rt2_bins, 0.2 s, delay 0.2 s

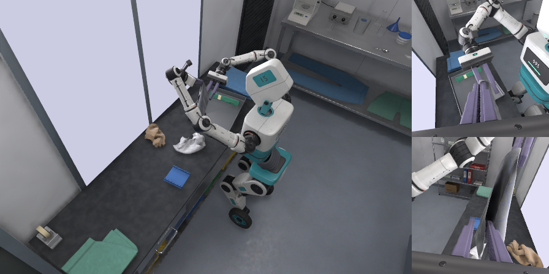R 419 108 387, -15 91 -39, 99 16 0, 26. L 457 156 522, -12 -76 -64, -99 15 1, 3. Base. Camera -290 1231 1639, 33 -53 -78, -81 -58 6

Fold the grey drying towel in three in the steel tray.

0 129 125 117 128 128 128 203 128 128 128 128 128 128 244 128 128 128
